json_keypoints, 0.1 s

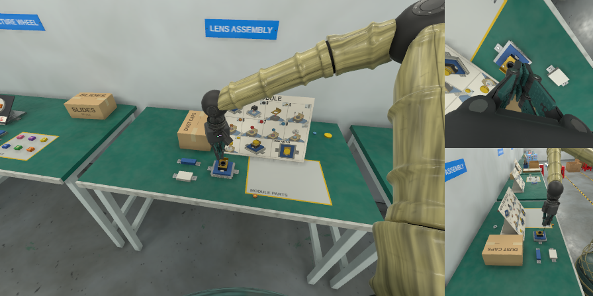R 701 -151 140, 10 -6 -99, -2 100 -6, 2. Base. Camera 132 -22 667, 73 -19 -65, -25 -97 0
{"arm": {"points": [689.1, -143.7, 259.6, 701.0, -161.5, 141.0, 700.5, -139.9, 139.7]}, "base": [0.0, 0.0, 0.000]}

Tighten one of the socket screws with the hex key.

{"arm": {"points": [696.4, -142.8, 258.7, 700.3, -157.0, 139.2, 707.4, -138.4, 138.9]}}
